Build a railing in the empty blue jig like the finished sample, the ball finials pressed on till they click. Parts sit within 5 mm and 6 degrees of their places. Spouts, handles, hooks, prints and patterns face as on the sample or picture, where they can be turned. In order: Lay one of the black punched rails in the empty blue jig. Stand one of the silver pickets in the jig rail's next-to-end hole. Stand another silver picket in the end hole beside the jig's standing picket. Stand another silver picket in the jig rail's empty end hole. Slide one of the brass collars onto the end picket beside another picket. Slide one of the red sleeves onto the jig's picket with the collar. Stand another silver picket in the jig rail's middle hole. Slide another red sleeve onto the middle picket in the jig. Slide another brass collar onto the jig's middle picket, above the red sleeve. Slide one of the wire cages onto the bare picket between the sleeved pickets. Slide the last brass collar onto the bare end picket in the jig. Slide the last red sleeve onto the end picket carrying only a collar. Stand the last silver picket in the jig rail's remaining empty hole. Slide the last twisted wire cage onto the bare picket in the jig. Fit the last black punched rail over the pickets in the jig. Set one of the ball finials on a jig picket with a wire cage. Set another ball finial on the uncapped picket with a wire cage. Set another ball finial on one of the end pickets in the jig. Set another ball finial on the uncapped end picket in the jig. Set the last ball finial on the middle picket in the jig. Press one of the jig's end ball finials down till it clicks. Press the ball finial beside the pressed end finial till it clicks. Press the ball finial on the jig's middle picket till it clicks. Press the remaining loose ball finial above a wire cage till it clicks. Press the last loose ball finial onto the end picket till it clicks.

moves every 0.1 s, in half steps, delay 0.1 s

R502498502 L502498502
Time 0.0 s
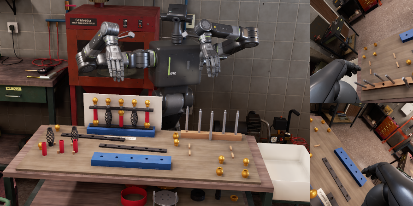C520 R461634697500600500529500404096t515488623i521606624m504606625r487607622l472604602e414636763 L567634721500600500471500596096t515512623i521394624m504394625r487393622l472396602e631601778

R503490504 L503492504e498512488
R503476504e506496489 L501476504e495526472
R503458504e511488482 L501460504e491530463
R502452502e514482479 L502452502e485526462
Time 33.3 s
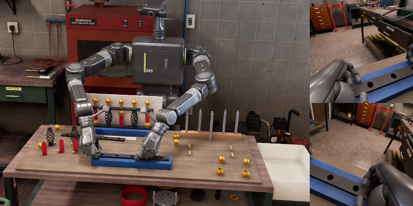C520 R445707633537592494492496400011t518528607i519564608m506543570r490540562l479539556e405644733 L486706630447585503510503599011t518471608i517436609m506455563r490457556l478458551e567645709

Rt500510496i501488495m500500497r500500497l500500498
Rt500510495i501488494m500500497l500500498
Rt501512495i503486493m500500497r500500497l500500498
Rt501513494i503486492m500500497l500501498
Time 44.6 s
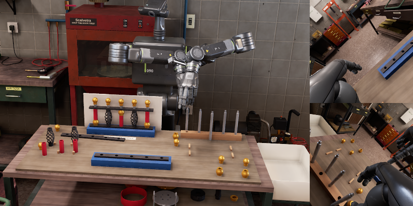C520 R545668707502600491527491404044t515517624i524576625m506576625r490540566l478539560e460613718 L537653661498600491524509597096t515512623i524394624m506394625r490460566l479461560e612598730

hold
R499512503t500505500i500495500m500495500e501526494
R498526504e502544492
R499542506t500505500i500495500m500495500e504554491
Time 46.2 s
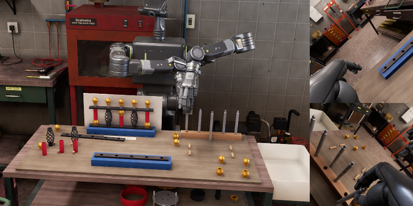C520 R546680708502600491527491404005t515535625i524554626m506556626r490540566l478539560e461628716 L537653661497600491524509597096t515512623i524394624m506394625r490460566l479461560e612599731

Rt501508497i499497498m500497498r500500498l501500498
Rt501512496i498496498m500496497r500500497
Rt501512496i498496498m500495497l501500497
Ri499494498m500493497r500500497
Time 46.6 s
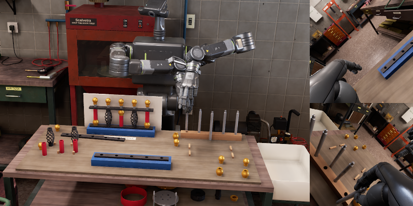C520 R546680708502600491527491404003t515537624i523554626m506556625r490540564l479539558e461628716 L537653661497600491524509597096t515512623i524394624m506394625r490460566l479461560e612599731

R498488504r500500497l500500498
R497474502r500500497l500500498
R487460501r500500497l500500498
R469454500
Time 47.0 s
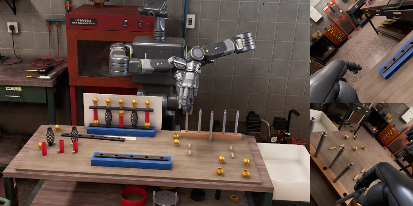C520 R545676708502600491527491404003t515537624i524553625m507556625r490540560l479540555e460626716 L537653661497600491524509597096t515512623i524394624m506394625r490460566l479461560e612599731

R443452500i498495498r500501497l500501498
R419454494
R400458487e395480509
R390462479r499501498l500501498e387482516
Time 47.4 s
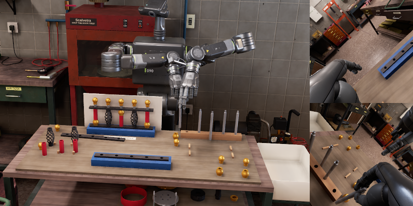C520 R532668707503600491527491404003t515537624i524553625m507556625r491541558l479541553e446622717 L537653661497600491524509597096t515512623i524394624m506394625r490460566l479461560e612599730

R388464468e381484525
R390470460e381494532
R396474450r500502499e389498538
R403476438e401502541
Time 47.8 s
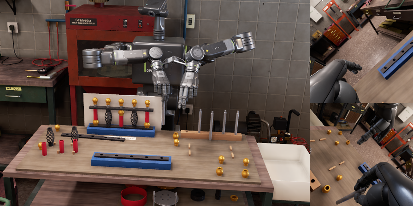C520 R511663699503600491527491404003t515537624i524553625m507556625r490542556l478541551e424621722 L537653661498600491524509597096t515512623i524394624m506394625r490460566l479461560e612598731

R409478425e410504542
R417482415e429506537
R429486405e455508526
R443488397e473512514
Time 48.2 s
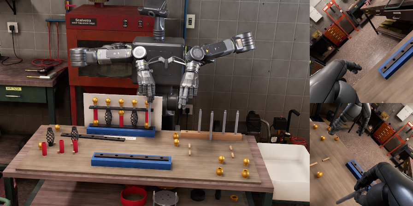C520 R495660683502600491527491404003t515537624i524553625m507556625r490543556l478541551e410622729 L537653661498600491524509597096t515512623i524394624m506394625r490460566l479461560e612599731

R459492389e496512498
R471498386e514508489
R487502385e536506478
R500504382e550506471
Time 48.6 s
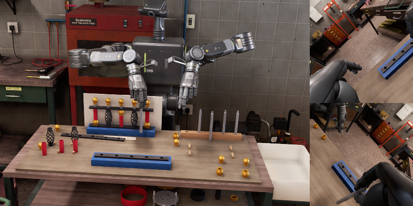C520 R489660659502600492527491404003t515537624i524553625m507556625r490543556l478541551e412623728 L537653661498600491524509597096t515512623i524394624m506394625r490460566l479461560e612598731

R512508384
R522514387
R528518400
R531520417
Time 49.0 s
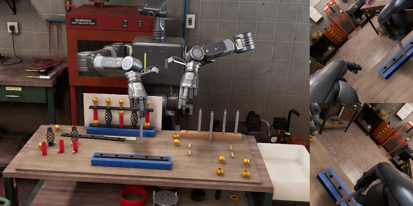C520 R492662640502600492527492404003t515537624i524553625m507556625r490543556l478541551e426626721 L537653661498600491524509597096t515512623i524394624m506394625r490460566l479461560e612598731

R529520437
R523522457
R515518479
R507508493
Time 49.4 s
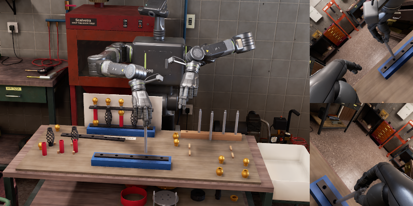C520 R496667630502600492527491404003t515537624i524553625m507556625r490543556l478541551e437628718 L537653661498600491524509597096t515512623i524394624m506394625r490460566l479461560e612598731

hold
hold
hold
hold
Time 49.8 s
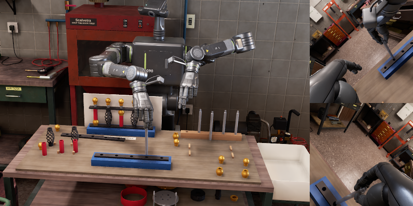C520 R496667629502600491527491404003t515537624i524553625m507556625r490543556l478541551e438629717 L537653661498600491524509597096t515512623i524394624m506394625r490460566l479461560e612598731

hold
R500498504
hold
hold
hold
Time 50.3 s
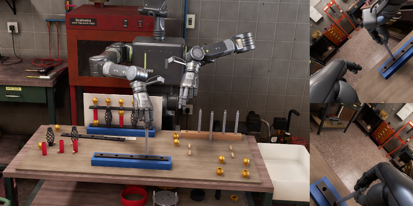C520 R497667630502600491527491404003t515537624i524553625m507556625r490543556l478541551e438629717 L537653661497600491524509597096t515512623i524394624m506394625r490460566l479461560e612598731

hold
R498500504
R498504504
R498508504
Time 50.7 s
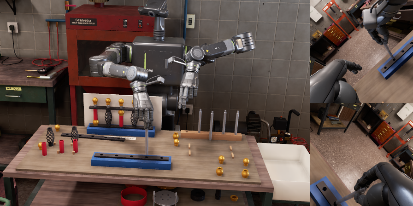C520 R497668630502600491527491404003t515537624i524553625m507556625r490543556l478541551e437629717 L537653661498600491524509597096t515512623i524394624m506394625r490460566l479461560e612598731

R498508504
R498508504
R498508504
R499508503
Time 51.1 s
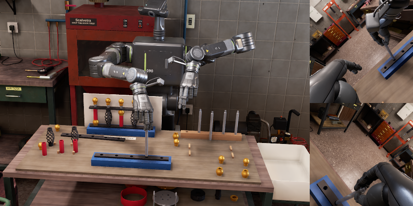C520 R497670630502600491527491404003t515537624i524553625m507556625r490543556l478541551e437630717 L537653661498600491524509597096t515512623i524394624m506394625r490460566l479461560e612598731

R499508503
R499508503
R497508502t502511496i499496498m499492496
R497508502
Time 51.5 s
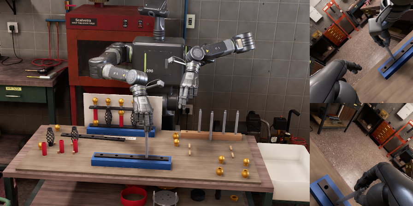C520 R497672630502600491527491404003t515537624i524553625m507556625r490543556l478541551e437631717 L537653661498600491524509597096t515512623i524394624m506394625r490460566l479461560e612598731

R497508502
R499510503e499500503
R499508503
R500508504
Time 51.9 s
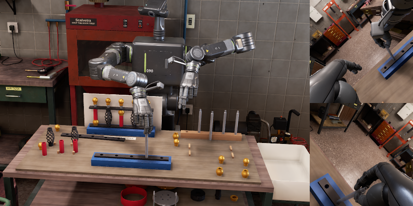C520 R497675630502600491527491404003t516537624i524554625m506555625r490543556l478541551e437632718 L537653661498600491524509597096t515512623i524394624m506394625r490460566l479461560e612598731

R500506504
R500508504t499511497m500494497
R499506503
R499508503
